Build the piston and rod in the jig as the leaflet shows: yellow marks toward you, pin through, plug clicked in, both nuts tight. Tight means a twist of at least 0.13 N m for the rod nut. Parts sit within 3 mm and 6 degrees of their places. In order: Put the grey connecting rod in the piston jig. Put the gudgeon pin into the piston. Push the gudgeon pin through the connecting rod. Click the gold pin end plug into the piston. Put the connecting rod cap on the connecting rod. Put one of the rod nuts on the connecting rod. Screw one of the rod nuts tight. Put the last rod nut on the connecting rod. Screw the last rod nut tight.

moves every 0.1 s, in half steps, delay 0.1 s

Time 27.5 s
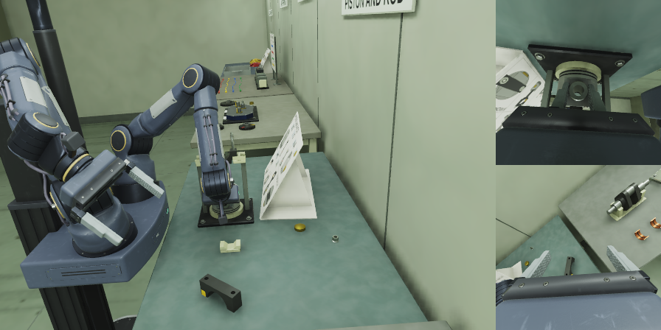C522 R446585393574566484456529415110e363518463 L468648520498567574400500497041e460546523

hold
hold
L499500494
L498498482
L499496472
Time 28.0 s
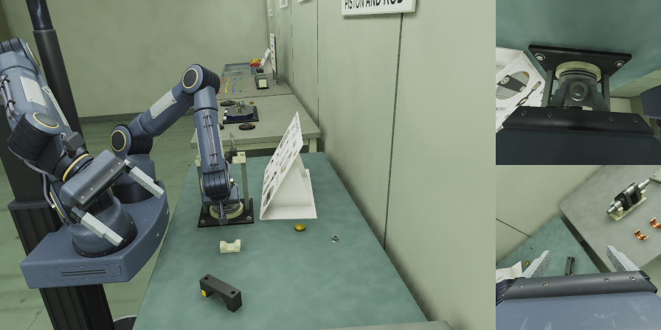C522 R446585393574566484456529415110e363518463 L468648519498567574400500497043e460547523

L499496470
L499496478500500498500
L497498490
hold
hold
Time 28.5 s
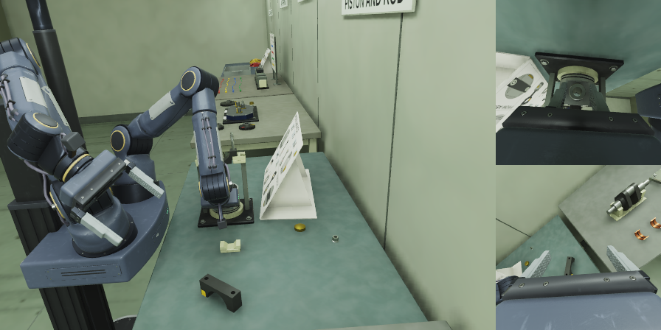C522 R446585393574566484456529415110e363518464 L468647513498567574400500497043e459548519

hold
L500500502500500500468
hold
hold
L498498502
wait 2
